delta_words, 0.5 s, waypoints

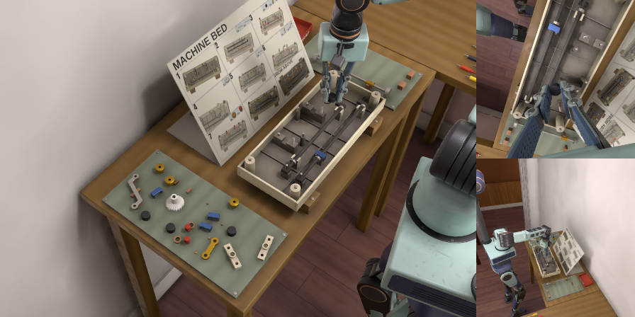R 213 934 907, -1 100 0, -100 -1 1, 19. Base. Camera 1093, -1 79 61, 100 1 0

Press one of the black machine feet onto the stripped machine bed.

R right 103 down 13 away 56 tipright 1 close 19 B500500500
